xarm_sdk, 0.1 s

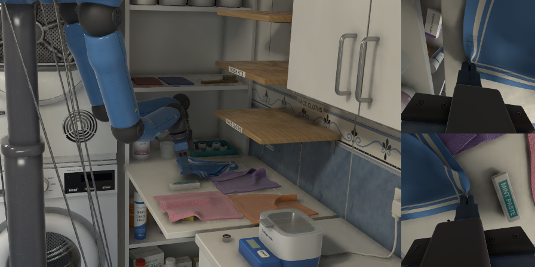R 451 106 42, 22 -5 -97, -26 -97 -1, 2. L 496 311 30, 2 -1 -100, -12 -99 1, 2. Base. Camera -193 -1688 677, 35 90 -25, 94 -35 3
right.set_servo_cartesian([450.8, 106.4, 41.7, -179.4, -13.1, -14.9])
right.set_gripper_position(22)
left.set_servo_cartesian([495.8, 310.6, 29.8, 179.6, -1.1, -7.1])
left.set_gripper_position(21)
base.move(0.0, 0.0, 0.0)

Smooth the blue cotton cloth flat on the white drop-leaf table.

right.set_servo_cartesian([462.6, 107.6, 64.2, -179.1, -14.8, -12.0])
right.set_gripper_position(0)
left.set_servo_cartesian([494.1, 312.7, 54.3, 180.2, -3.0, -5.8])
left.set_gripper_position(6)
base.move(-0.1, -0.1, 0.0)
